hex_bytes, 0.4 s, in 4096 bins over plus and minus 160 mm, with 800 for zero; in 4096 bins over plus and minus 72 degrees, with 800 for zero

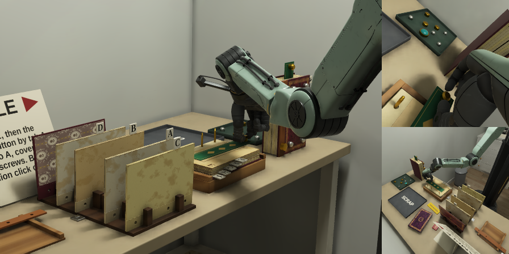R 156 475 1652, 0 100 0, 54 0 84, 11, tips 23 35 128, 23 77 131, 8 53 89, -14 48 80. Base. Camera 535, 0 26 97, 100 -1 0

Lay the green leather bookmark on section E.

800800800800800800F918018038027FE7D5801800800800800800800800800800
